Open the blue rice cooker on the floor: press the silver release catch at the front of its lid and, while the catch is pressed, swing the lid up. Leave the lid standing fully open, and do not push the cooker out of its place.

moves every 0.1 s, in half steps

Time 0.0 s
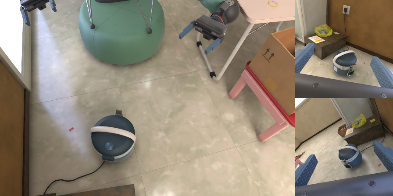C559 R403638424541513410412532465110e390584589 L550635391431514429430509571110e542632546

R500498500500500500495 L500498500500500500497
R510504494502502499500 L493502494501502498500
R525512486505504497485 L482506483500506494494
R540522476510506494500 L469510471501510488500
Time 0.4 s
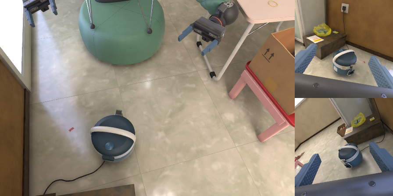C559 R407641421539515409412534468095e389585588 L547637388429517431432511573102e542633544

R555530467514506494488 L461514462502514484494
R565536460517508492500 L453518454501518482500
R572540458519510491489 L448520448501520480493
R579544453519512491500 L445522445502520478500
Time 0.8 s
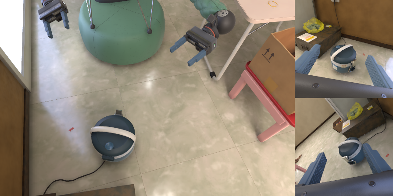C559 R420648413535523409413543477072e379591578 L538640379424526440443518580089e549634533

R577544455519512491488 L444522447502520478494e521502431
R579544455520510489500 L443522445502520478500
R578544457522510489488e429546383 L445522445503520476493
R580544458521510491500e460554387 L445520445503520476500
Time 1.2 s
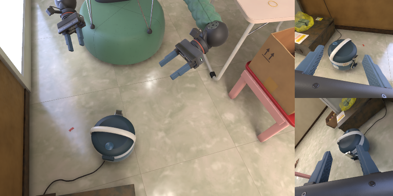C559 R439660402528535411415553494048e363601556 L524647365422542454462526589076e553634517

R581544456521510491488 L445520445502520478494
R579544455521510491500 L446520446502520478500
R579542455519510491488 L446520446502520478493
R581542456520510489500 L446520446502520478500
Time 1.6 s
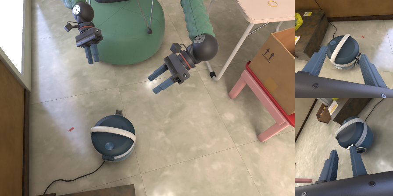C559 R457670392524546414420559509024e366614536 L512652353424556467481529594063e556632499

R581542456520512489489 L446520446502520478494
R581542454522512489500 L447518444502520478500
R580542458521510491494 L448518446502520478495
R573538460519508491500e573538439 L451516451501518480500
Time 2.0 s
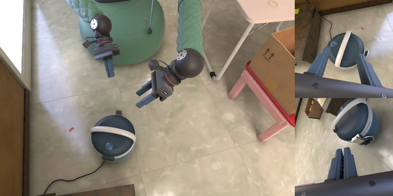C559 R474680382521557420426562525003e381625521 L500657341430569480501529596052e555627479

R563532466515508492495e567528452 L460514458501514482500
R551524473512508493500e553522459 L468510466500512485500
R539516480509506496500e540516467 L478506475501510490500
R522508489507502498500e522508481 L489504487500506494500
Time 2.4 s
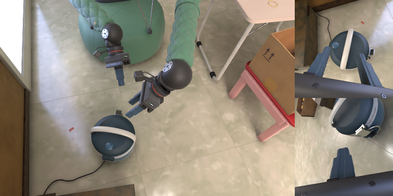C559 R485685376520563424430563534000e393630513 L494660334435575486512528595052e553622466

R509502496502500499500e509504490 L493498494499502498497
L498496501500500500497
L499496502500500500497
hold
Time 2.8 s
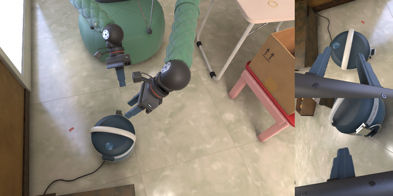C559 R485686376520563425430563534000e394630512 L493660334436575486512528595049e553622465

hold
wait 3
R499494502 L501494502
hold
hold
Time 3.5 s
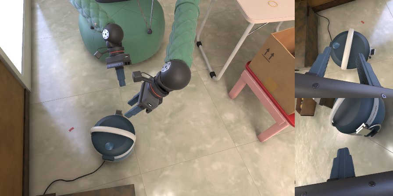C559 R485685376520563425430563534000e394630512 L493660334436575486512528595049e553622465

hold
R500502500 L500500500
R500512500e501516496 L500512500e497514497
R500526500e501532496 L499526502e497530497
R500538500e501542496 L499540502e499540498
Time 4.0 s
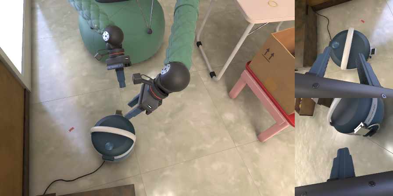C559 R485688376520563425430563534000e394633512 L493662334436575486512528595049e553625465

R500548500e503544497 L500548500e499542498
R501548502e503544497 L500546500e499542498
R501542502e503542497 L499542502e499540498
R500538500e501540496 L501538502e499540498
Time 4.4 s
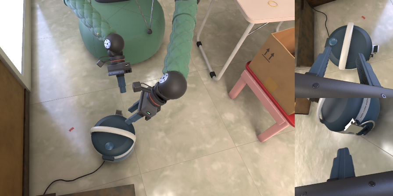C559 R485700376520563425430563534000e395643512 L493674334436575486512528595049e553634465

R500536500e501542496 L502536501e499540498
R500538500e501544496 L500538500e499542498
R500540500e501544496 L500540500e499542498
R500538500e501542496 L499538502e499540498
